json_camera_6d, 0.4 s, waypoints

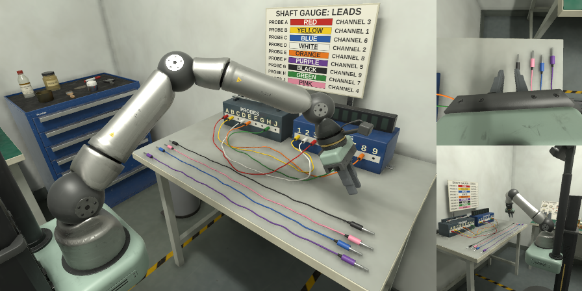R 347 105 704, 46 88 13, -61 41 -68, 22. Base. Camera 557, -7 -88 -47
{"arm": {"position": [0.347, 0.105, 0.704], "rotation": [0.647, -0.231, -0.727, -0.611, 0.414, -0.675], "gripper": 0.022}, "base": [0.000, 0.000, 0.000]}

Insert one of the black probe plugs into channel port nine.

{"arm": {"position": [0.352, 0.153, 0.690], "rotation": [0.581, -0.192, -0.791, -0.696, 0.386, -0.605], "gripper": 0.023}, "base": [0.000, 0.000, 0.000]}
